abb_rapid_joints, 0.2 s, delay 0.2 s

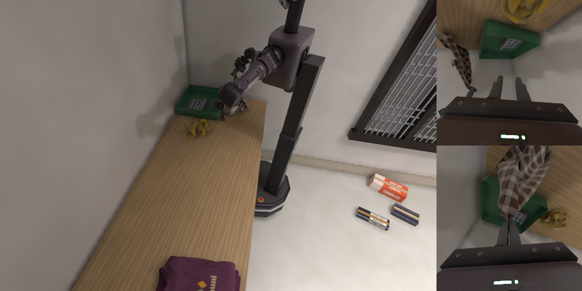R joints -14 -8 -3 129 -4 -85 -44, 455 -163 320, 49 14 -86, -65 71 -26, 3. L joints 47 84 -113 126 30 -4 38, 389 190 285, 71 -55 -44, 67 71 20, 27. Torso joints 938. Base. Camera -289 1269 1145, 36 -61 -70, -85 -53 2
T_ROB_R: MoveAbsJ [-14.4,-8.0,-2.7,129.2,-4.0,-85.2,-43.7], vmax, fine, tool0;
T_ROB_R: g_MoveTo 3.4;
T_ROB_L: MoveAbsJ [46.9,83.6,-113.2,125.9,30.1,-3.8,37.6], vmax, fine, tool0;
T_ROB_L: g_MoveTo 27.0;
Set_torso [937.7];
Set_base [0.0,0.0,0.0];

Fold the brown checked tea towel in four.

T_ROB_R: MoveAbsJ [-13.7,-3.1,-9.1,132.9,2.6,-84.9,-39.6], vmax, fine, tool0;
T_ROB_R: g_MoveTo 0.0;
T_ROB_L: MoveAbsJ [46.9,83.7,-113.2,126.0,30.0,-3.9,37.7], vmax, fine, tool0;
